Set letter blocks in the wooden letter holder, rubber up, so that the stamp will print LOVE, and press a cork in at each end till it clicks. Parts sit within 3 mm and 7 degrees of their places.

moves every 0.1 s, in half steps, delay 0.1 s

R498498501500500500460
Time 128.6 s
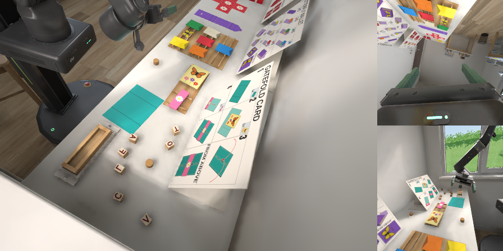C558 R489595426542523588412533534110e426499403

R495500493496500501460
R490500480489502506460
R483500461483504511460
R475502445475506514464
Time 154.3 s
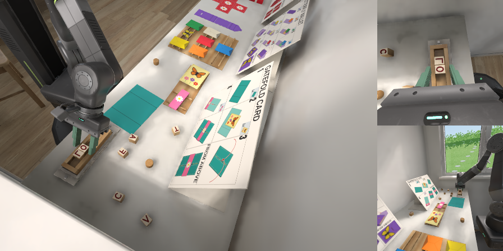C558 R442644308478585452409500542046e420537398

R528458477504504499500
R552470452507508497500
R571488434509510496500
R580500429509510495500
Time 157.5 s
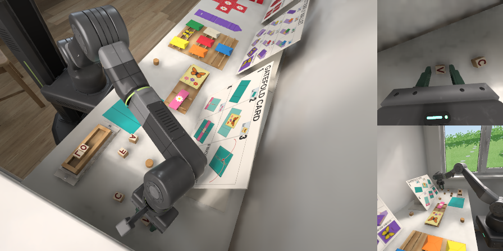C558 R494650259481596478424500565046e461573350

hold
R499498503
R499498503500500500466
hold
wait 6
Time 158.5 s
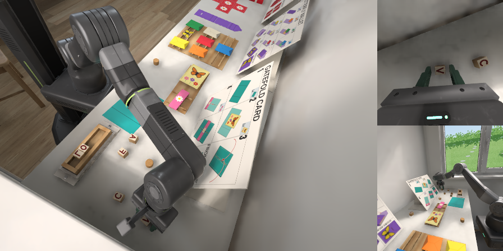C558 R494651259481596478424500565046e461573350

hold
hold
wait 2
R498476501
R499454503
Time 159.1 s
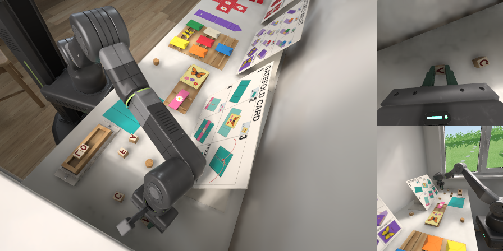C558 R494651259481596478424499565025e461573350

R496430506499494498500
R493424509500486500500
R486446514500476500500
R484478519500466500500
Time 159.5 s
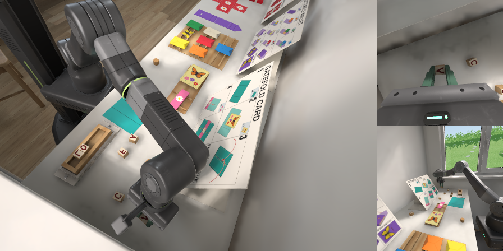C558 R493636261483596476418500557025e457567354

R480494520500462500500
R481496522500462500500
R483498522500462500500
R483498522500462500500
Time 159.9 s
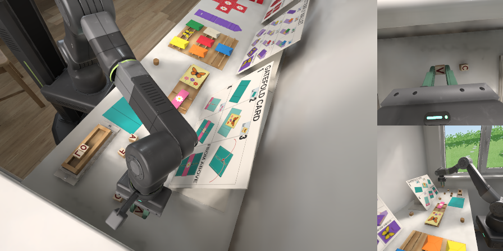C558 R490636264490596473406500534025e451560360

R481498522500462500500
R481496522500462500500
R481496522500462500500
R483498522500462500500
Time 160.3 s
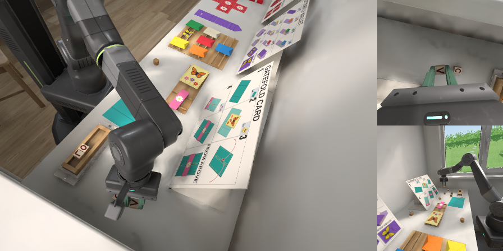C558 R486636268498596471400500506025e445554365

R483498522500462500500
R481498522500462500500
R481496522500462500500
R481496524500462500500
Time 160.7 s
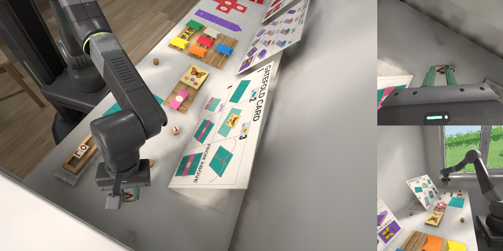C558 R482636273507596471403500474025e440550369

R481498524500462500500
R481496524500462500500
R481496522500462500500
R481498524500462500500
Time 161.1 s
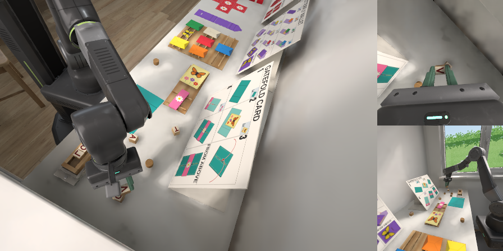C558 R478636277514596474413500451025e435547373

R481498524502460499500
R481498524502460499500
R481496524500462500500
R481498524500462500500
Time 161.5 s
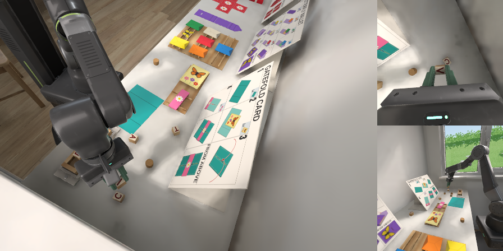C558 R474635282521596480431500428025e431545375

R479498525500462500500
R479498525500462500500
R481498524500462500500
R481498524501462502500
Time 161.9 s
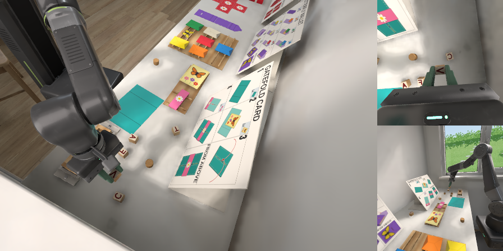C558 R470635287526596486454500411025e428543377

R479498525501462502500
R479498525500462500500
R479498525500462500500
R480498527500462500500
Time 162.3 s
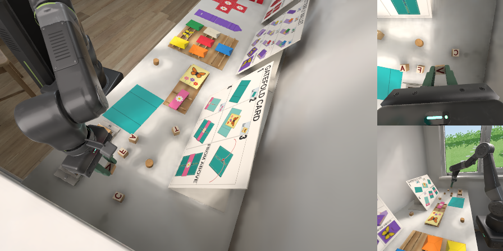C558 R466635292529596494481500402025e426543378

R479498525500462500500
R479498525500460500500
R479498525500460500500
R479498525500462500500
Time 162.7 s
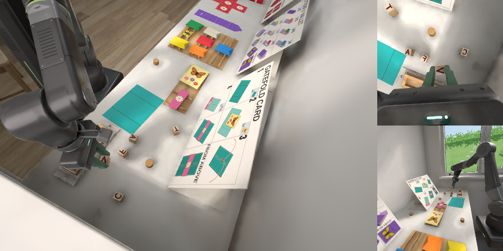C558 R462635297529596503510500400025e424542379

R479498525500462500500
R478498526500462500500
R478498526500462500500
R479498525500462500500
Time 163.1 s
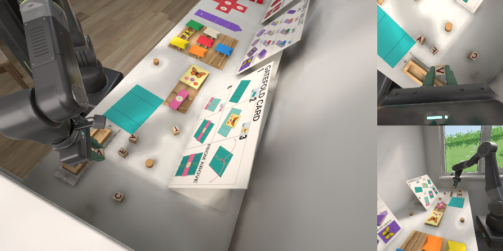C558 R457635302527596511537500407025e422542379

R479498523501462502500
R477498524501462502500
R477498524500462500500
R478498526500462500500
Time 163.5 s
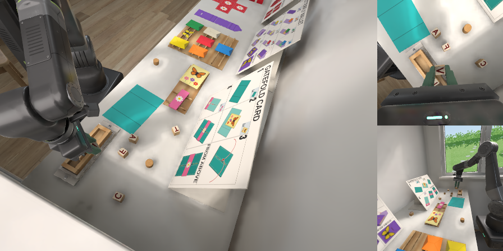C558 R452635307522596519565500424025e422541380

R478498526500462500500
R479498523500462500500
R478498521500464500500
R482500520500468500500
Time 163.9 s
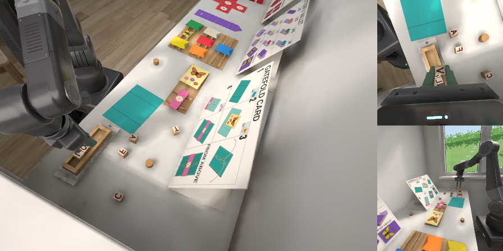C558 R448635311517596524582500442025e421541381

R485502516500474500500
R490508512501482502500
R494512507501490502500
R498514505500496500500
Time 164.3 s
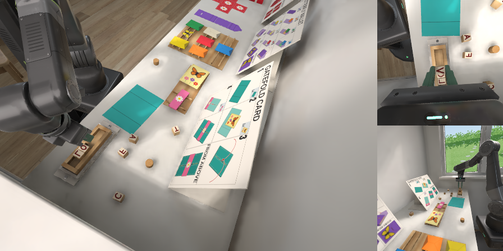C558 R445636314512596527590501457025e421541381

R499510503
R501506502
hold
hold
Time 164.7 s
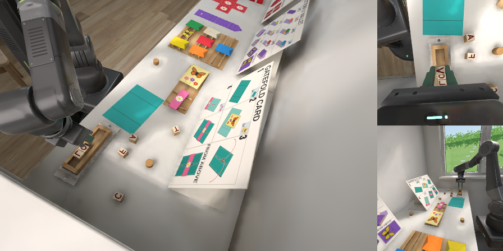C558 R444638314512596527591500458025e421541381

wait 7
R501500502
hold
hold
hold
R500514500
R500528500
R500532500
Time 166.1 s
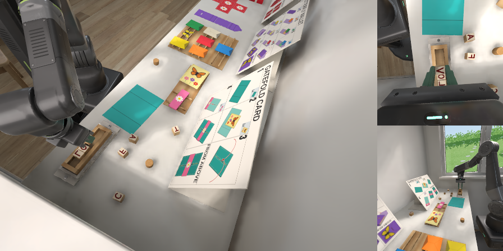C558 R445640314512596527591500458025e422542379

R500524500
R500518500
R498514501
hold
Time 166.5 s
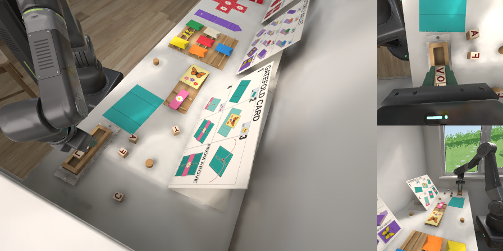C558 R445645314512596527591500458025e423543377

R501502502
R501500502
hold
R501500502498500501521
hold
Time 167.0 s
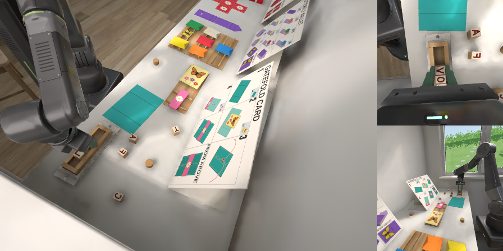C558 R445646314512596527591500458025e423542377

R499500503500500500500
hold
R500494500
R501478502
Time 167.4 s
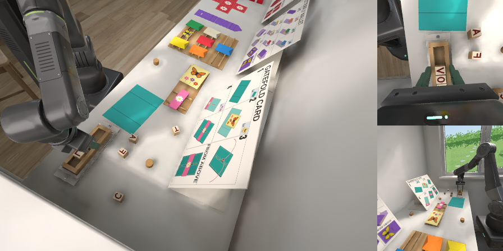C558 R444646314512596527591500458046e423542377

R505462507500502500500
R524458525502512499500
R547466544503524497500
R563482559505532496500
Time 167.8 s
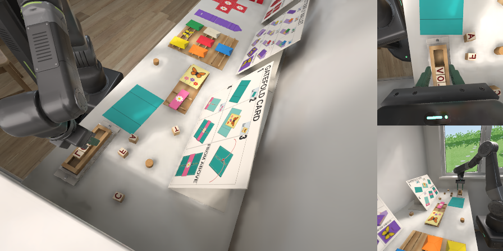C558 R448639317514595527588500452046e421540384

R572496567505536496500
R576500570505538496500
R576500570505538496500
R573500569504538494500
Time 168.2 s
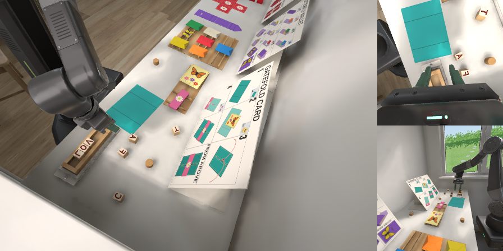C558 R463638331523594525572500431046e420538394

R575502568504538494500
R575500568503538492500
R575500568503536492500
R573500569503536492500
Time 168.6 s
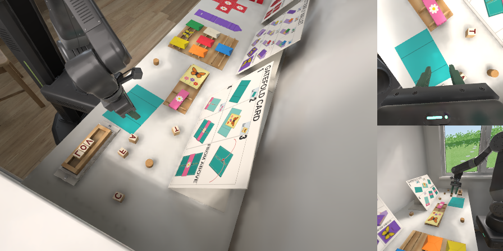C558 R479639345534592519550500413046e417536404

R572502567503538492500
R574500566502538493500
R575500563502538493500
R579500562501538491500
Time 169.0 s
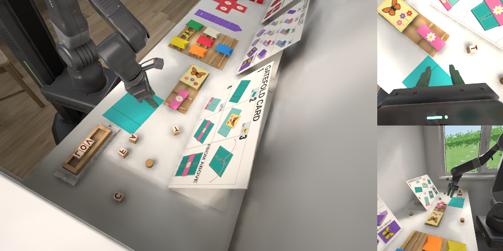C558 R497639361543590509521500402046e414536409

R583502561501538491500
R590500556502536493500
R595502552500536494500
R599502546499536492500
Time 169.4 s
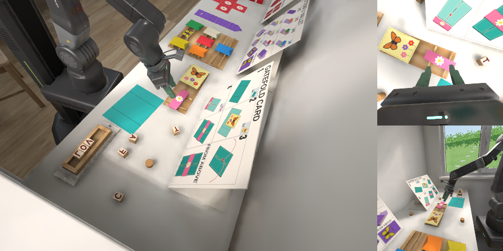C558 R515639373547588496493500400046e419536410

R602500543499534492500
R605500535499532492500
R608500530497530493500
R608500525497528493500
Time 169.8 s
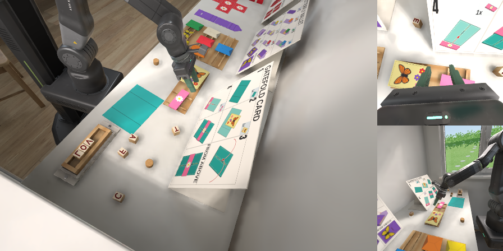C558 R534640381549586485472500404046e435539411

R607500522498528494500
R607500517498528494500
R607500517498526494500
R601500517498524494500
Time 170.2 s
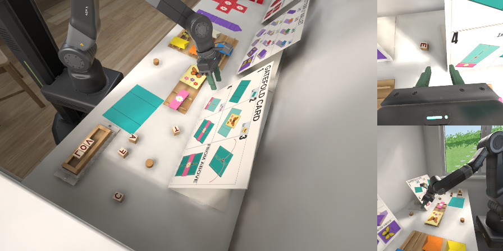C558 R560640386547584473450500413046e454545414

R589502515496522495500
R566506511497518497500
R543510507499512496500
R520512503
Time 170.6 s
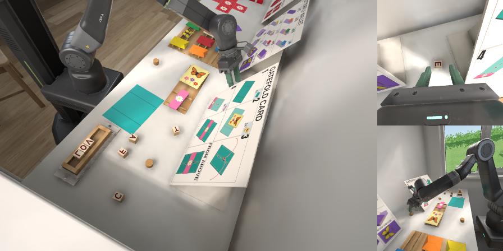C558 R575641389545582465439499420046e467553417

R506512500
R499510498
R497506499
R497502499
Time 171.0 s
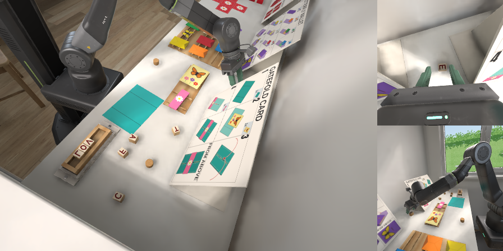C558 R577644389545582465439500421046e469554417

hold
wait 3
R497498497
hold
hold
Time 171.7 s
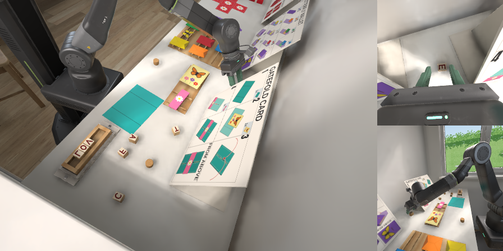C558 R576644389545582465439500421046e469554417

hold
R503504490
R506510481
R504516483500498500500
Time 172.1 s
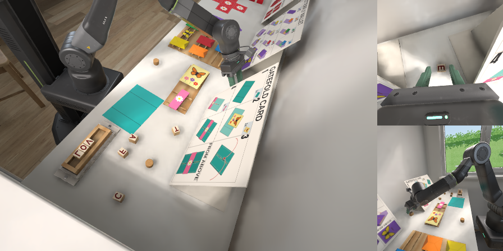C558 R577645387545582465439500421046e470555416

R502520495
R499522498
R497520499
R497510499
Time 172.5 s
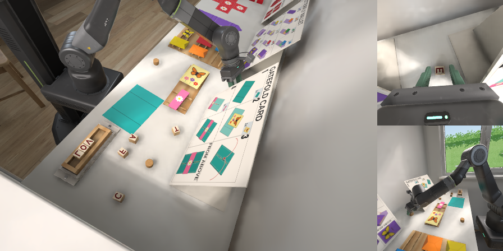C558 R577650386545582465439500420046e472556416

hold
hold
R498498501500500500466
hold
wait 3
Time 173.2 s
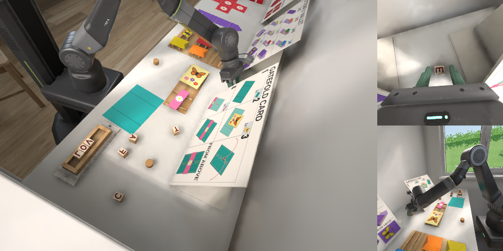C558 R578650386545582465439500420025e472556416

hold
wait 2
R497478499
R496456500
R488434496500504500500
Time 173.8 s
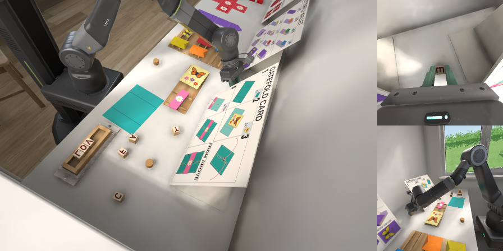C558 R577648386545582465439500421025e470555416

R473426491500508500500
R440444482500514500500
R408474473500520500500
R395492467500524500500
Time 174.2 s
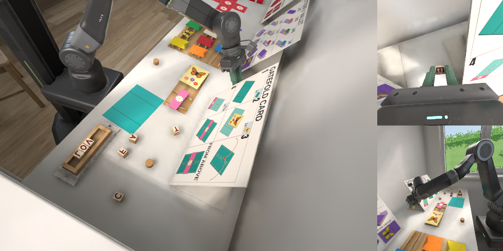C558 R566635383542582461432500427025e459548415

R393498466500524500500
R392498464500526500500
R392498464500526500500
R393498461501526502500
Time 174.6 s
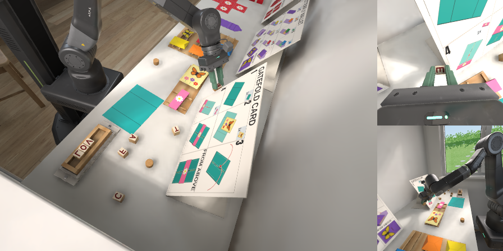C558 R546635376536582455421501439025e444542413

R394498457501528502500
R397498454498528501500
R399498453498530501500
R401498448500530500500
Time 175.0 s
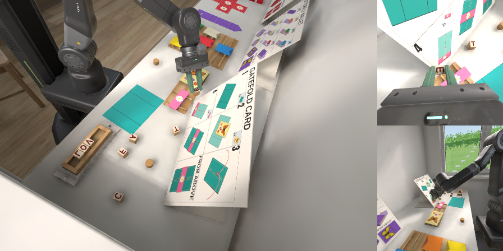C558 R524635366526582448410500456025e432538412

R402498445501530502500
R403498443501532502500
R405498440500532500500
R405498440498532501500
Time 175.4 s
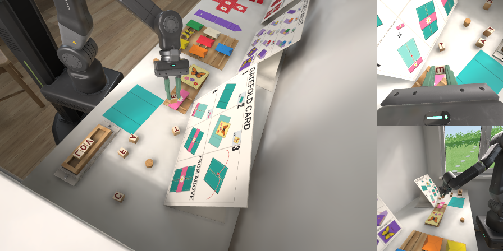C558 R503635354513582445403500477025e422536410

R405496440498532501500
R406498439498532501500
R406498439500532500500
R405498442501532502500
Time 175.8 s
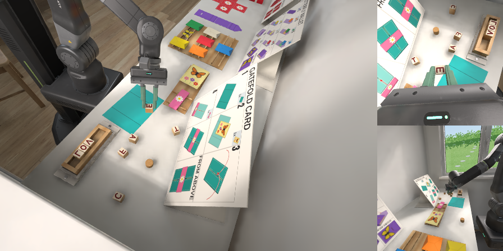C558 R480634339499582443400501503025e415536410

R405496442498532501500
R407498441498532501500
R407498441499532503500
R413498445501530502500
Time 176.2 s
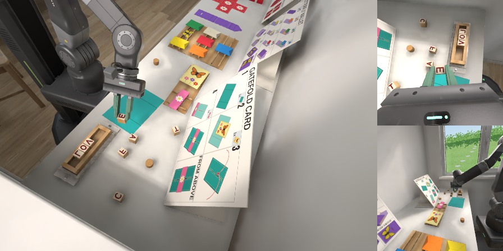C558 R462634328487582444403501524025e413535410

R424498452500526500500
R443502464498520501500
R463508476498514501500
R482512486
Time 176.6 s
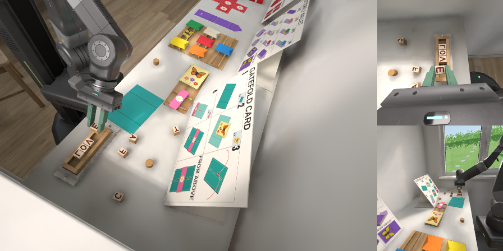C558 R447635319477582448409500541025e414536408

R493512494
R498510501
R501506502
hold
